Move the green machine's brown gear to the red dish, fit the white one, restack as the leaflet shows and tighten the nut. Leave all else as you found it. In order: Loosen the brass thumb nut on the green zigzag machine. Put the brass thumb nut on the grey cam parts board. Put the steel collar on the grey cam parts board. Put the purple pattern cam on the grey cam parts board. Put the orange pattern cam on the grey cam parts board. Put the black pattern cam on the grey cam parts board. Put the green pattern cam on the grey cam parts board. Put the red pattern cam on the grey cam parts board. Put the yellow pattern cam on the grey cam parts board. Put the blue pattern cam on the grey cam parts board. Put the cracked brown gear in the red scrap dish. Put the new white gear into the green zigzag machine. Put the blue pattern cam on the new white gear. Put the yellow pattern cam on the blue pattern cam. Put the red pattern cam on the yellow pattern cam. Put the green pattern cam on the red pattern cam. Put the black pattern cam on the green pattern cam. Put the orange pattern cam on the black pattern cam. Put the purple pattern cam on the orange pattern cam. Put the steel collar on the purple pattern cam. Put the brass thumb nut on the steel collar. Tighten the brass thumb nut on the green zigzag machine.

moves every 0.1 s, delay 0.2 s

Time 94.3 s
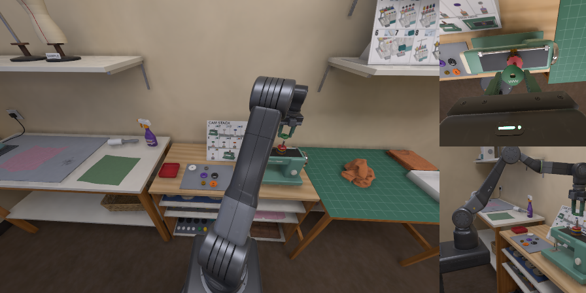C538 R591617418500600500600500495048e537537345

R446508506
R445510506
R445512506
R445513506
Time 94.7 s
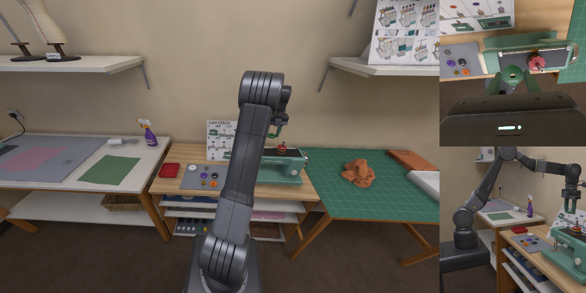C538 R569619421501600500600499495048e525532343

R445513506
R446513507
R446513507
R446514506
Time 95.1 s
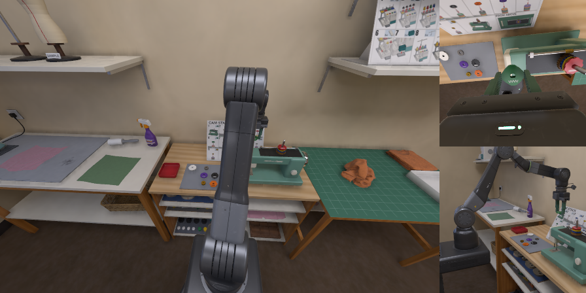C538 R546625424501600500600499495048e515531343

R446514506
R446515506
R448519506
R451525506
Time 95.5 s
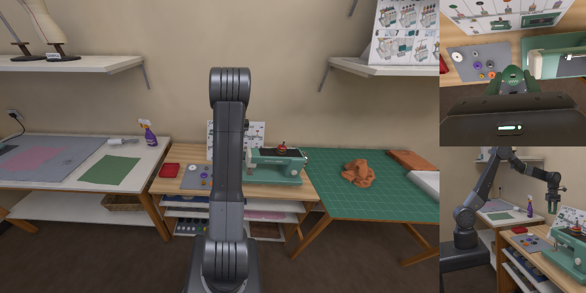C538 R526630426501600500600499495048e508532345

R457533505
R464540504
R474546502
R482551501500500501506
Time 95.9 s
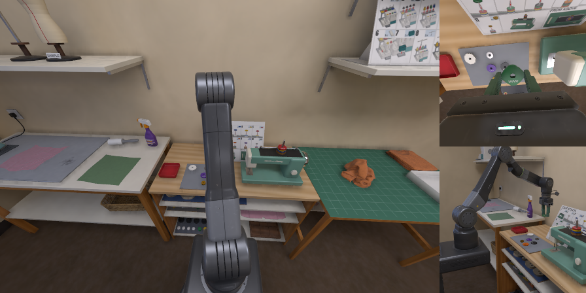C538 R505642429501600500600499495048e499536350

R491554500
R496555500
R499554499501500500500
R500553499
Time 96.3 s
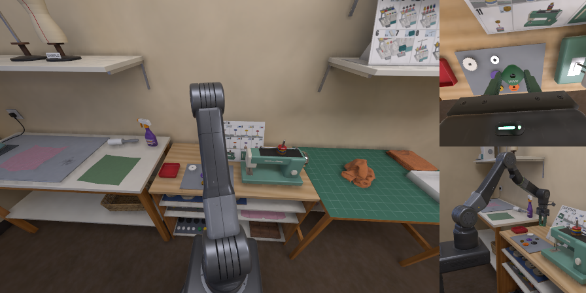C538 R496667430500600499600500495048e492548362

R501546499
R501537499
R501525499
R500515499
